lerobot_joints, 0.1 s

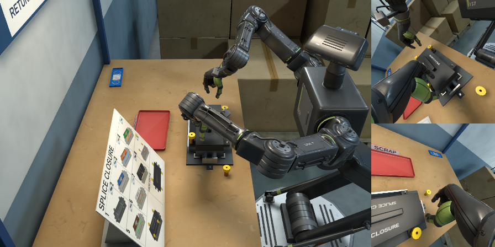R joints 128 29 -105 112 91 -101 119, 442 -133 132, 0 1 -100, 72 -69 0, 22, tips 15 21 124, 15 72 125, 6 44 74, -10 40 66, -22 39 60. L joints 112 37 -98 78 139 -83 -63, 477 126 133, 0 1 -100, 25 97 1, 22, tips 15 -21 124, 15 -73 125, 6 -43 74, -10 -41 66, -21 -39 60. Torso joints 241. Base. Camera 490 1133 996, 4 -78 -63, -100 -3 -2
{"right_j1.pos": 128.2, "right_j2.pos": 28.7, "right_j3.pos": -104.8, "right_j4.pos": 111.8, "right_j5.pos": 90.5, "right_j6.pos": -101.3, "right_j7.pos": 119.0, "right_grip.pos": 22, "right_thumb_x.pos": 15.2, "right_thumb_y.pos": 21.4, "right_thumb_z.pos": 124.3, "right_index_x.pos": 15.3, "right_index_y.pos": 72.4, "right_index_z.pos": 125.4, "right_middle_x.pos": 6.5, "right_middle_y.pos": 43.5, "right_middle_z.pos": 74.1, "right_ring_x.pos": -10.1, "right_ring_y.pos": 40.0, "right_ring_z.pos": 65.9, "right_little_x.pos": -21.5, "right_little_y.pos": 39.4, "right_little_z.pos": 59.8, "left_j1.pos": 112.4, "left_j2.pos": 37.4, "left_j3.pos": -97.7, "left_j4.pos": 78.2, "left_j5.pos": 138.7, "left_j6.pos": -82.6, "left_j7.pos": -62.8, "left_grip.pos": 23, "left_thumb_x.pos": 14.6, "left_thumb_y.pos": -21.0, "left_thumb_z.pos": 124.3, "left_index_x.pos": 15.3, "left_index_y.pos": -72.6, "left_index_z.pos": 125.5, "left_middle_x.pos": 6.2, "left_middle_y.pos": -43.1, "left_middle_z.pos": 73.7, "left_ring_x.pos": -9.7, "left_ring_y.pos": -40.5, "left_ring_z.pos": 65.8, "left_little_x.pos": -21.1, "left_little_y.pos": -38.7, "left_little_z.pos": 59.9, "t1.pos": 240.6, "forward.pos": 0.0, "left.pos": 0.0, "turn_left.pos": 0.0}

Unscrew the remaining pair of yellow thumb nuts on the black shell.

{"right_j1.pos": 134.9, "right_j2.pos": 17.6, "right_j3.pos": -111.9, "right_j4.pos": 107.2, "right_j5.pos": 105.9, "right_j6.pos": -102.2, "right_j7.pos": 137.3, "right_grip.pos": 22, "right_thumb_x.pos": 15.2, "right_thumb_y.pos": 21.5, "right_thumb_z.pos": 124.3, "right_index_x.pos": 15.2, "right_index_y.pos": 72.6, "right_index_z.pos": 125.3, "right_middle_x.pos": 6.5, "right_middle_y.pos": 43.6, "right_middle_z.pos": 74.3, "right_ring_x.pos": -10.2, "right_ring_y.pos": 40.2, "right_ring_z.pos": 65.5, "right_little_x.pos": -20.9, "right_little_y.pos": 39.5, "right_little_z.pos": 59.1, "left_j1.pos": 108.3, "left_j2.pos": 23.8, "left_j3.pos": -95.6, "left_j4.pos": 58.4, "left_j5.pos": 140.2, "left_j6.pos": -96.3, "left_j7.pos": -81.3, "left_grip.pos": 23, "left_thumb_x.pos": 14.8, "left_thumb_y.pos": -20.2, "left_thumb_z.pos": 124.4, "left_index_x.pos": 15.2, "left_index_y.pos": -72.8, "left_index_z.pos": 125.5, "left_middle_x.pos": 6.2, "left_middle_y.pos": -43.2, "left_middle_z.pos": 73.9, "left_ring_x.pos": -9.7, "left_ring_y.pos": -40.7, "left_ring_z.pos": 65.2, "left_little_x.pos": -20.8, "left_little_y.pos": -38.6, "left_little_z.pos": 59.9, "t1.pos": 240.8, "forward.pos": 0.0, "left.pos": -0.1, "turn_left.pos": 0.0}
